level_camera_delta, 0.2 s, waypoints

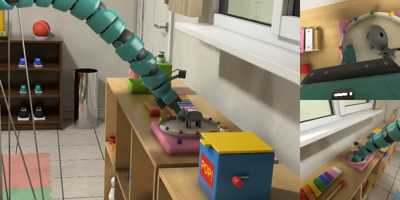R 132 471 1648, 59 79 18, 30 0 -95, 0. Camera 523, 1 24 97, 100 -4 0

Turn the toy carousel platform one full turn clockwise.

R500504503500499501500
